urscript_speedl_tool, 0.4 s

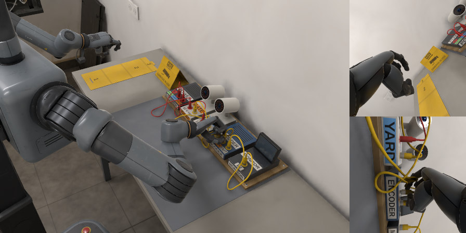R 202 862 879, 82 50 -28, 48 -33 82, 0, tips 11 37 107, 25 57 111, 6 45 63, -14 42 56. L -265 732 1281, 30 82 49, -81 49 -33, 12, tips 18 -26 107, 26 -66 109, 6 -44 75, -13 -41 66. Base. Camera 927, 1 65 76, 100 -1 0

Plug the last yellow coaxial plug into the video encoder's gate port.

speedl(in_tool([0.007, -0.010, 0.008, 0.00, 0.00, 0.00]), a=5) # right
rq_move(255) # right
set_thumb([0.000, 0.000, 0.000]) # right
set_index([0.000, 0.000, 0.000]) # right
set_middle([0.000, 0.000, 0.000]) # right
set_ring([0.000, 0.000, 0.000]) # right
speedl(in_tool([0.001, -0.003, 0.000, 0.00, 0.00, 0.00]), a=5) # left
rq_move(222) # left
set_thumb([0.000, 0.000, 0.000]) # left
set_index([0.000, 0.000, 0.000]) # left
set_middle([0.000, 0.000, 0.000]) # left
set_ring([0.000, 0.000, 0.000]) # left
set_base([0.000, 0.000, 0.002])
